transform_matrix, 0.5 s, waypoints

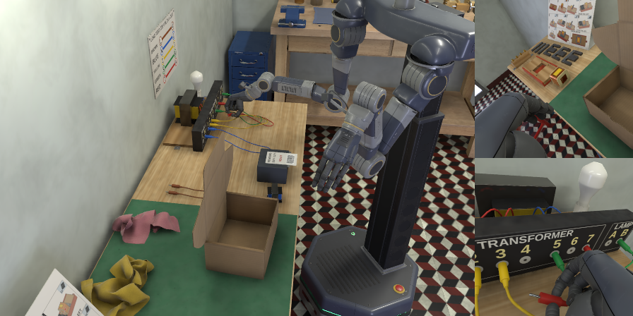R 426 -528 37, 40 13 -91, 33 -94 1, 1, tips 18 35 106, 19 57 107, 6 44 65, -10 41 58, -21 41 52. L 448 302 306, 13 -17 -98, -78 -63 0, 96, tips 15 12 123, 21 -106 124, 4 -106 125, -13 -107 122, -28 -104 102. Base. Camera 1038 1193 1089, -29 -77 -57, -93 36 -1
right matrix: 0.855 0.328 0.401 0.426 0.304 -0.944 0.125 -0.528 0.420 0.014 -0.908 0.037; gripper: 0.001; thumb: 0.018 0.035 0.106; index: 0.019 0.057 0.107; middle: 0.006 0.044 0.065; ring: -0.010 0.041 0.058; little: -0.021 0.041 0.052
left matrix: 0.614 -0.778 0.134 0.448 -0.759 -0.629 -0.170 0.302 0.216 0.003 -0.976 0.306; gripper: 0.096; thumb: 0.015 0.012 0.123; index: 0.021 -0.106 0.124; middle: 0.004 -0.106 0.125; ring: -0.013 -0.107 0.122; little: -0.028 -0.104 0.102
base: 0.000 0.000 0.000

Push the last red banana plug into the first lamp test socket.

right matrix: 0.910 -0.210 0.357 0.377 -0.132 -0.964 -0.233 -0.600 0.393 0.165 -0.905 0.048; gripper: 0.000; thumb: 0.018 0.041 0.103; index: 0.019 0.051 0.104; middle: 0.006 0.045 0.063; ring: -0.010 0.041 0.057; little: -0.021 0.041 0.051
left matrix: 0.613 -0.778 0.139 0.449 -0.760 -0.628 -0.165 0.302 0.216 -0.005 -0.976 0.305
